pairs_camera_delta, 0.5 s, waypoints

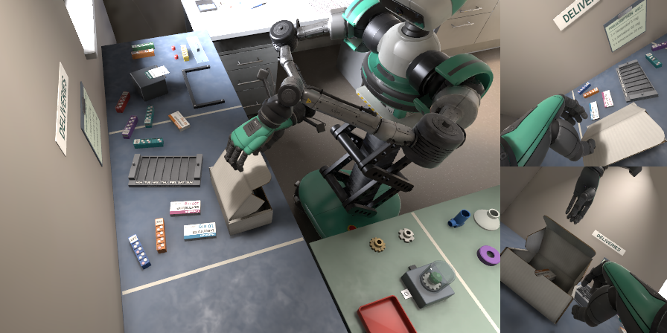R 29 -63 1098, -58 75 32, -62 -15 -77, 24, tips 15 20 125, 15 74 126, 7 44 74, -10 40 66, -22 40 59. L -12 -29 867, 1 56 83, 91 -34 22, 40, tips 15 -19 124, 21 -74 125, 4 -75 126, -13 -75 122, -28 -77 109. Base. Camera 922, 1 -63 -78

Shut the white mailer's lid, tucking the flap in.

R: position x=+9 y=+68 z=-25 rotation rx=+1.6 ry=-2.4 rz=-0.8 grip=+1 thumb thumb_x=+0 thumb_y=+0 thumb_z=+0 index index_x=+0 index_y=+0 index_z=+0 middle middle_x=+0 middle_y=+0 middle_z=+0 ring ring_x=+0 ring_y=+0 ring_z=+0 little little_x=+0 little_y=+0 little_z=+0 | L: position x=-36 y=-24 z=+32 rotation rx=-2.4 ry=+5.6 rz=+1.2 grip=+1 thumb thumb_x=+0 thumb_y=+0 thumb_z=+0 index index_x=+0 index_y=+0 index_z=+0 middle middle_x=+0 middle_y=+0 middle_z=+0 ring ring_x=+0 ring_y=+0 ring_z=+0 little little_x=+0 little_y=+0 little_z=+0 | base forward=+0 left=+0 turn_left=+0.0
